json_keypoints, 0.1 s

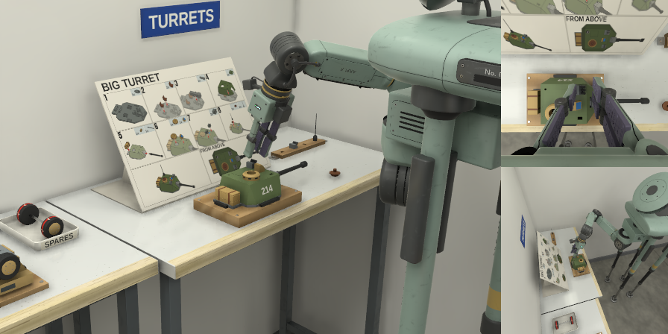R 647 17 118, 37 3 -93, 11 -99 1, 27. Base. Camera -461 989 612, 71 -61 -34, -65 -76 2
{"arm": {"points": [603.1, 13.2, 229.4, 644.8, 40.1, 117.6, 649.9, -6.6, 118.2]}, "base": [0.0, 0.0, 0.000]}

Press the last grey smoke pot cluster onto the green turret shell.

{"arm": {"points": [621.3, -25.1, 227.2, 671.6, -3.9, 117.7, 676.0, -50.6, 120.8]}, "base": [0.0, 0.1, 0.000]}
